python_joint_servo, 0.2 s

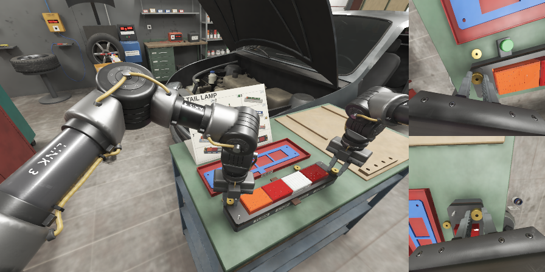R joints 106 30 -133 56 -68 31 -15, 645 -429 67, 0 0 -100, -74 -67 0, 23. L joints 105 -6 -108 94 -70 14 12, 465 -33 66, 0 0 -100, 4 -100 0, 23. Torso joints 764. Base. Camera 137 10 556, 80 10 -59, 12 -99 0
right.servo_j([1.850, 0.517, -2.323, 0.975, -1.179, 0.537, -0.261])
right.gripper.move(0.023)
left.servo_j([1.841, -0.098, -1.880, 1.636, -1.218, 0.247, 0.204])
left.gripper.move(0.023)
torso.move(0.764)
base.move(0.000, 0.000, 0.000)

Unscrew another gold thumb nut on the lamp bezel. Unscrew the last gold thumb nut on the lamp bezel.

right.servo_j([1.855, 0.517, -2.339, 0.984, -1.165, 0.545, -0.818])
right.gripper.move(0.000)
left.servo_j([1.838, -0.098, -1.874, 1.633, -1.226, 0.246, 0.767])
left.gripper.move(0.000)
